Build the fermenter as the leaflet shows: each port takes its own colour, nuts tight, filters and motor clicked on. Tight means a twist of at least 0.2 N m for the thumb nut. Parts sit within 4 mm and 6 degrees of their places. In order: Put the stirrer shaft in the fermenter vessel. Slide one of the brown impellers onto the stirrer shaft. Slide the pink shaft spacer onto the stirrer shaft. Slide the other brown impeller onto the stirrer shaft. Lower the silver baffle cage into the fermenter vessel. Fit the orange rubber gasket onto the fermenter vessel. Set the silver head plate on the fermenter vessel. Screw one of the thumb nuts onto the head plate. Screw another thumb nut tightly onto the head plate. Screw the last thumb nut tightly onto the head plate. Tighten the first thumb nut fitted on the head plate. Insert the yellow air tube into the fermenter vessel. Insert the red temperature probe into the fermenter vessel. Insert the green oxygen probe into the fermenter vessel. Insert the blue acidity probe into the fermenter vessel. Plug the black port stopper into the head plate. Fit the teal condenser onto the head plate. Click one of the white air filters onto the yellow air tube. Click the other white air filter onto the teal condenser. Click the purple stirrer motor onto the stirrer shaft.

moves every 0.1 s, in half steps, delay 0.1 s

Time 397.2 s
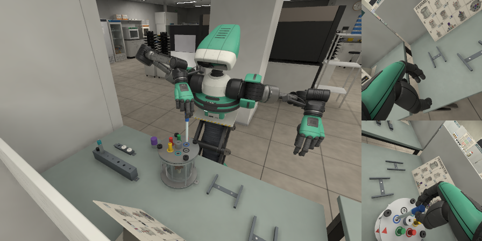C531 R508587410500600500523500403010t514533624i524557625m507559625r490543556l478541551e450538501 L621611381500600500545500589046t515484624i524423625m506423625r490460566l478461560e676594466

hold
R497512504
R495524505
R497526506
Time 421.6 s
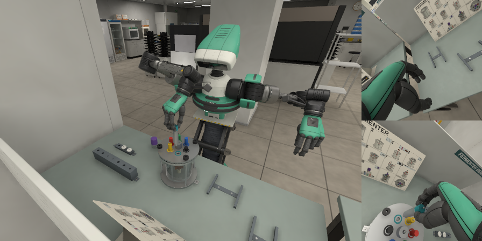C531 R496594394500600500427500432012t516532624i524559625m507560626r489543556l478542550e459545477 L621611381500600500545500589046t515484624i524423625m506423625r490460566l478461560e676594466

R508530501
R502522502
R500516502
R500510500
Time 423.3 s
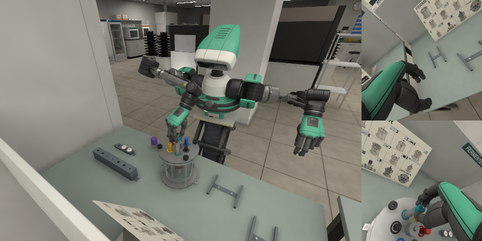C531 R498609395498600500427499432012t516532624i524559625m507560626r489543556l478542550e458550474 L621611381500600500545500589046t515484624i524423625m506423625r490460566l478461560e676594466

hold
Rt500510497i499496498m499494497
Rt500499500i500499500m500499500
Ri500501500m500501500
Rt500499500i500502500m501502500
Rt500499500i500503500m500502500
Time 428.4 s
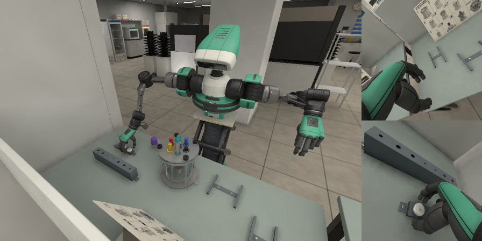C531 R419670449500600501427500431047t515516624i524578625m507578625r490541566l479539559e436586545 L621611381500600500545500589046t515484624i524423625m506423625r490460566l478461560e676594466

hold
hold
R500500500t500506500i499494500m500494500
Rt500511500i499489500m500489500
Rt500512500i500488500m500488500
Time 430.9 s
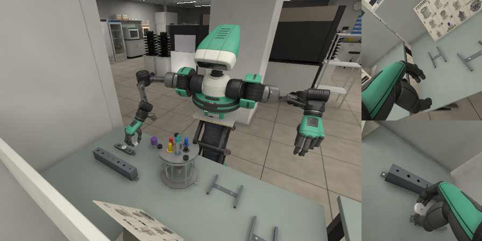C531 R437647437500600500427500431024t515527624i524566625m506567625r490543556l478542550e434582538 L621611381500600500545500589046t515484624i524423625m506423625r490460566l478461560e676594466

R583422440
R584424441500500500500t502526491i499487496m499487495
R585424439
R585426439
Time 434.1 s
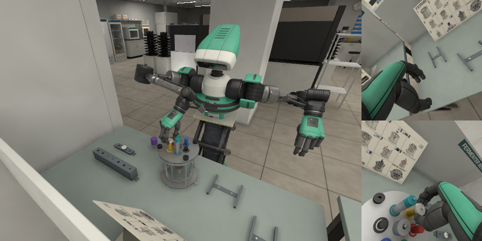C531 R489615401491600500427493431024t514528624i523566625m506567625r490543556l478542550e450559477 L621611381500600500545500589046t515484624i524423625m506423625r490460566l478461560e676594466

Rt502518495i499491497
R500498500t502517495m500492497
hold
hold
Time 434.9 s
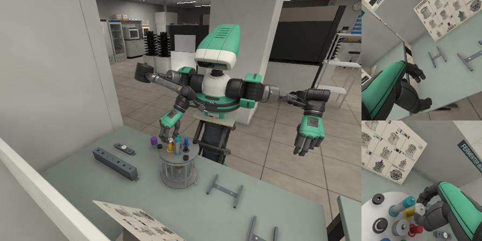C531 R489614401491600500427493432024t514527624i524566625m507567625r490543556l478542550e450557478 L621611381500600500545500589046t515484624i524423625m506423625r490460566l478461560e676594466

R500510502
R500506502
Rt502520494i498490497
Rt503522493i498488496m500489496
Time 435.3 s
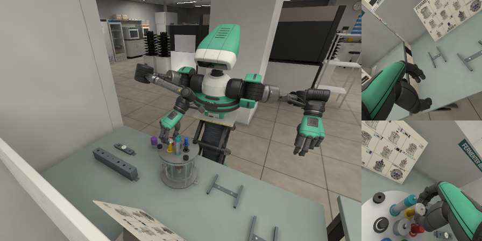C531 R489616401491600499428493431024t514527623i524566625m506567625r490543556l478542550e450558478 L621611381500600500545500589046t515484624i524423625m506423625r490460566l478461560e676594466

Rt503525492i498487496m500488496
Rt502520494i499490497m500490497
Rt501507498i500497499m500497499
Rt500499500i500501500m500501500
Rt500499500i500501500m500501500
Rt500498500i499502500m500502500
R500502500t500498500i500502500m500502500
Rt500494500i500506500m500506500r500499501l500499501
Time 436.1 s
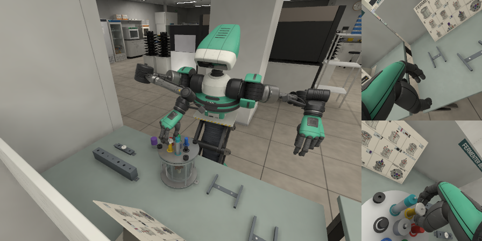C531 R489616401491600500427493431028t514525624i524568625m506569625r490543556l478542550e450558478 L621611381500600500545500589046t515484624i524423625m506423625r490460566l478461560e676594466

Rt501492501i500508501m500508500r500499502l501497503
Rm500506500r500498506l500499504
Ri500504500r500499504l501499503
Rl501500506
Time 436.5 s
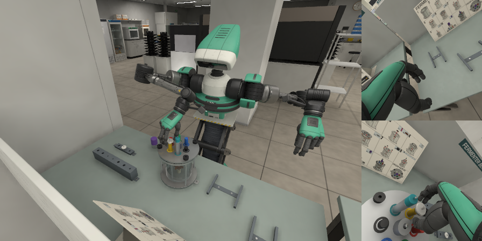C531 R489616401491600500427493431043t515518624i523576626m506577626r490541558l478539553e450558477 L621611381500600500545500589046t515484624i524423625m506423625r490460566l478461560e676594466

Rr500500502
R500496500
R500478500r500500502l500500502
R498460502r500500502
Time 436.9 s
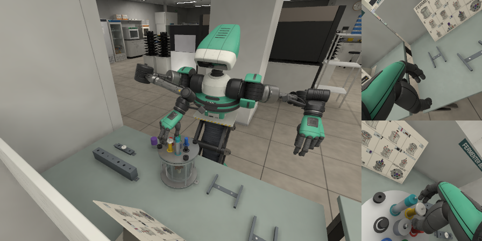C531 R489616401491600500427493431046t515517625i524577625m506577626r490541562l479539559e450558477 L621611381500600500545500589046t515484624i524423625m506423625r490460566l478461560e676594466

R491462507r500500502
R482476516r500500502
R462492529r500500502
R442504541500500498500e462506562
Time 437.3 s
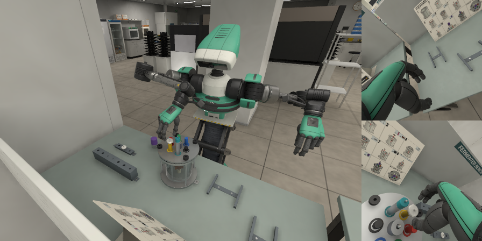C531 R487609402491600500428493431046t515517625i524577625m506577626r490541565l479539560e449557480 L621611381500600500545500589046t515484624i524423625m506423625r490460566l478461560e676594466

R422516554
R411522565500500498500
R404526570501500496500
R402530568e463544616
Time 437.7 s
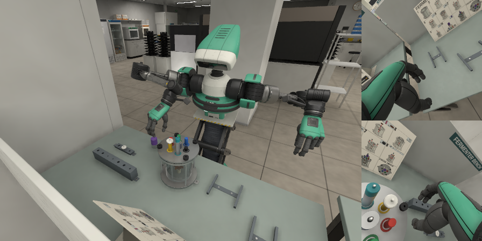C531 R472612413492600499427494431046t515517625i524577625m506577626r490541566l479539560e439561497 L621611381500600500545500589046t515484624i524423625m506423625r490460566l478461560e676594466

R405538566500500498500e477542612
R407544564503500496500
R407550560
R410558559500502498500
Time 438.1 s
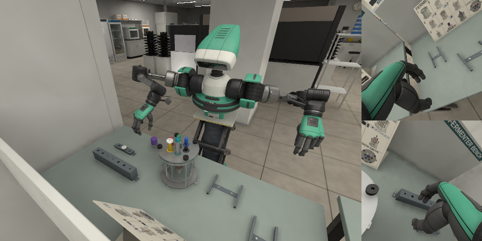C531 R452619427495600500428496431046t515517625i524577625m506577626r490541566l479539560e433571521 L621611381500600500545500589046t515484624i524423625m506423625r490460566l478461560e676594466

R412564557500502498500
R414568555500500498500
R414568555500500498500
R416568556500500498500
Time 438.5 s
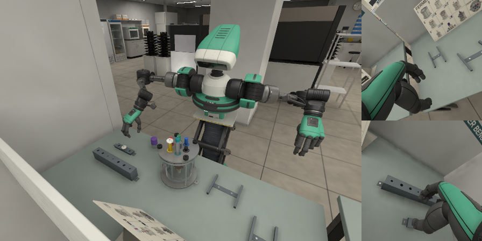C531 R433633439498600500427498431046t515517625i524577625m506577626r490541566l479539560e435581540 L621611381500600500545500589046t515484624i524423625m506423625r490460566l478461560e676594466

R420568554
R425566551500500498500
R436558542
R451548532
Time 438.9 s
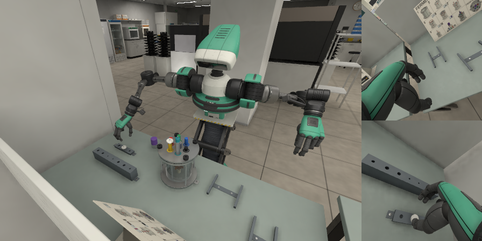C531 R416647450500600500427500431046t515517625i524577625m506577626r490541566l479539560e440586552 L621611381500600500545500589046t515484624i524423625m506423625r490460566l478461560e676594466

R473538519e507510507
R489530507
R498516500
hold
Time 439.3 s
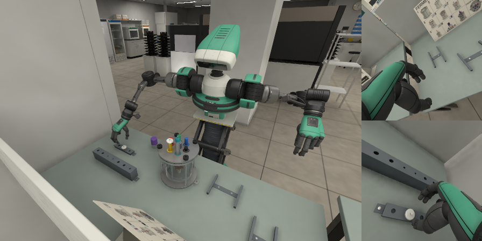C531 R409656455500600500427500431046t515517625i524577625m506577626r490541566l479539560e441588554 L621611381500600500545500589046t515484624i524423625m506423625r490460566l478461560e676594466

hold
hold
R499516504
R499534506
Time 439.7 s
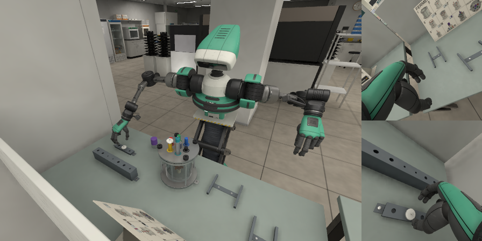C531 R409657455500600500427500431046t515517625i524577625m506577626r490541566l479539560e441587553 L621611381500600500545500589046t515484624i524423625m506423625r490460566l478461560e676594466

R499544506
R499546504
R500542502
R500534500
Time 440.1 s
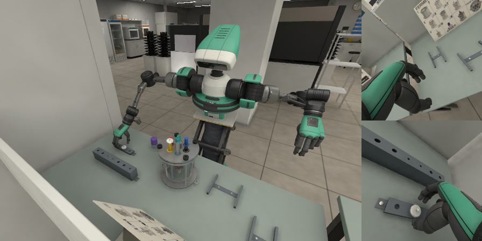C531 R409667456500600501427500431046t515517625i524577625m506577626r490541566l479539560e440587552 L621611381500600500545500589046t515484624i524423625m506423625r490460566l478461560e676594466

R502518500
hold
hold
R500500500
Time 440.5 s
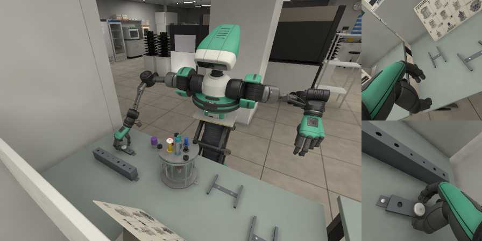C531 R409670456500600500427500431046t515517625i524577625m506577626r490541566l479539560e439587550 L621611381500600500545500589046t515484624i524423625m506423625r490460566l478461560e676594466

Rt500503500i500498500m500497500
Rt500509500i500492500m500491500
Rt500512500i500489500m500488500
Rt500511500i500489500m500489500
Rt501505499i500499500m500497499l500500499
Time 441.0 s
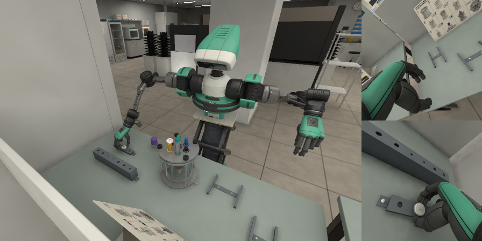C531 R409670456500600500427500431031t515524625i524570625m506571626r490541566l479539560e439587550 L621611381500600500545500589046t515484624i524423625m506423625r490460566l478461560e676594466

Rt501505498i499501499m500497497r500500498l500500498
Rt501511497i499495499m499491497r500500497l500500497
Rt500511497i499492498
Rt500512498r500500497l501500498
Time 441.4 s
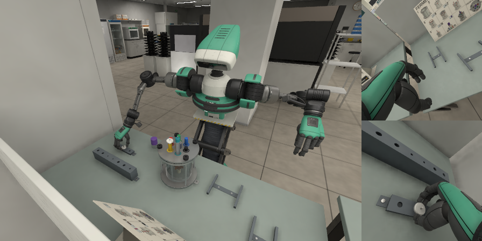C531 R409670456500600500427500431026t515527624i523568625m506569625r490541564l479539558e439587550 L621611381500600500545500589046t515484624i524423625m506423625r490460566l478461560e676594466

Rt500514497m500492498r500500497l501501498
Rt501515496l501501498
R500496500t501517495i500493498r500501497l500501498
R500480500t501518495m500491497l500500498
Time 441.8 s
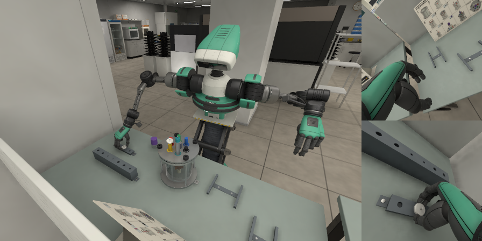C531 R409670456500600500427500431025t515527625i523566625m506567626r490541561l479540555e439587550 L621611381500600500545500589046t515484624i524423625m506423625r490460566l478461560e676594466

R502462498i499491498r500501498l500500498
R513456492t501519494m500490496r499501498l500501498
R526456483
R542444469
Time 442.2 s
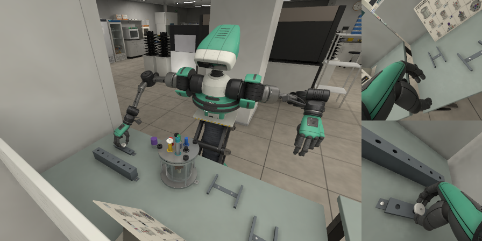C531 R410664455500600500427500431024t515528624i524566625m506567626r490542558l479540553e440587552 L621611381500600500545500589046t515484624i524423625m506423625r490460566l478461560e676594466

R558432457t501518495r500501498l500501499
R569422451t501519494
R576418447500500498500t501521493i498490497m499489496
R578414446t501524492i498489497m499488495
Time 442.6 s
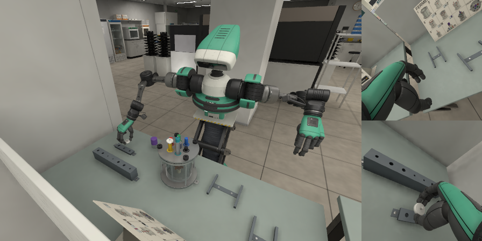C531 R421650447499600500427500431024t515528624i524566625m506567626r490543556l478542551e438586549 L621611381500600500545500589046t515484624i524423625m506423625r490460566l478461560e676594466

R578414446i498488497m500487495
R576414445t502524492
R578414446e482458423
R578414446e489452418
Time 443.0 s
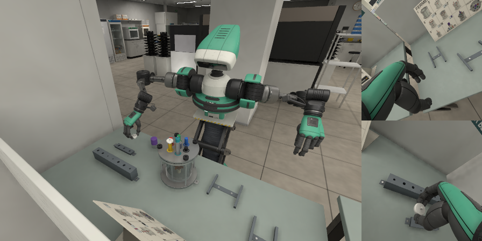C531 R438632436500600500427500431024t514528624i523566625m507567626r490543556l478542551e434580536 L621611381500600500545500589046t515484624i524423625m506423625r490460566l478461560e676594466

R578416446e497446413
R582422444t502522493i499489497m499488496e504446408
R586428441i499490497m499489496e513444405
R589436437e523444400
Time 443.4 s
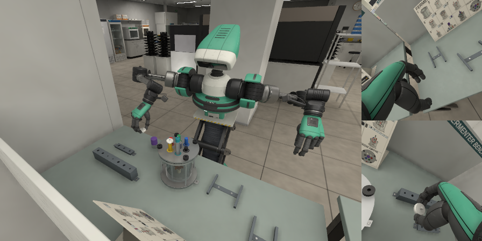C531 R454614424500600500427500432024t514528624i524566625m507567626r490543556l478542551e433569518 L621611381500600500545500589046t515484624i524423625m506423625r490460566l478461560e676594466

R593442436t502521493e534448398
R595446434e544450399
R598454432e554458398
R595458434498500500500e561464405
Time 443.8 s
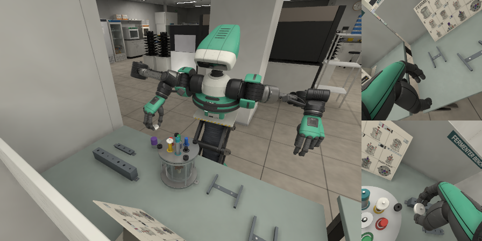C531 R474602411500600501427501432024t514528624i524566625m506567626r490543556l478542551e440558496 L621611381500600500545500589046t515484624i524423625m506423625r490460566l478461560e676594466

R591466437e564470416
R578472446e562476429
R562484458e549486448
R535504476
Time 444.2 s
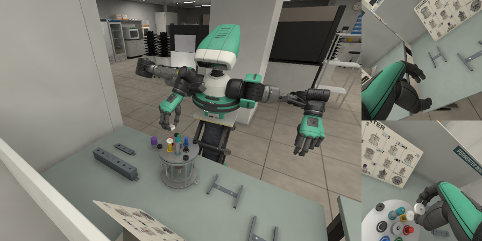C531 R493594397500600501427500432024t514528624i524566625m506567626r490543556l478542551e453551478 L621611381500600500545500589046t515484624i524423625m506423625r490460566l478461560e676594466

R515516490t502518495i498492498m500491497
R503514496t501515496i499493498m500492498
hold
hold
